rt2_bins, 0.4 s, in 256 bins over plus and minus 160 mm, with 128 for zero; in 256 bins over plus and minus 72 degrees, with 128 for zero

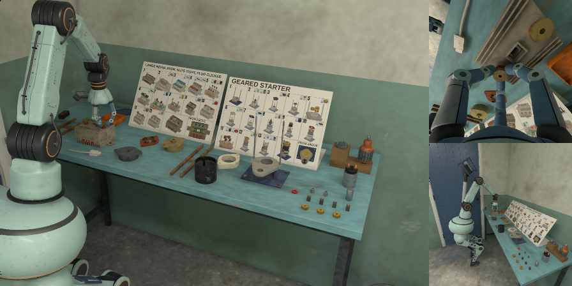R 404 119 93, 0 0 -100, 99 13 0, 20, tips 0 -18 145, 16 8 146, -15 9 146. Base. Camera -837 -961 783, 81 38 -44, 43 -90 1

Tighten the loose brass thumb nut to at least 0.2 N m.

0 128 128 129 128 128 134 201 128 118 131 140 132 132 118 135 132 128 128 128
